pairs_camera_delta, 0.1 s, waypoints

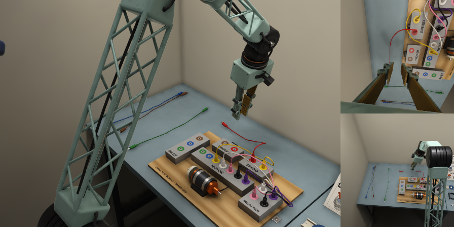R 270 -9 1315, -4 69 72, -82 39 -42, 30. Camera 897, -4 -84 -55

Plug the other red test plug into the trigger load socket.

position x=+16 y=+9 z=+51 rotation rx=+15.4 ry=-1.2 rz=+12.0
